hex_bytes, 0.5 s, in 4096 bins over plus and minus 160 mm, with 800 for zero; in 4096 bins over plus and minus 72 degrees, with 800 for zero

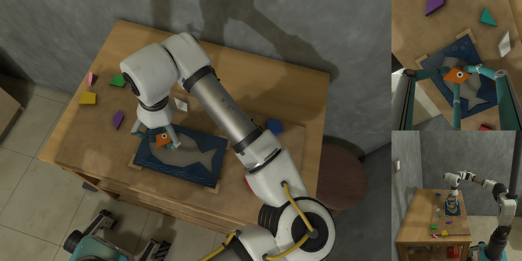R -73 666 269, 0 100 -1, 97 0 24, 36, tips 0 -23 199, 21 12 199, -22 13 200. Base. Camera 734, 2 92 40, 100 -3 0

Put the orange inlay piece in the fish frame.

83C7658BA809805732E16800800800800800800800800800800800800
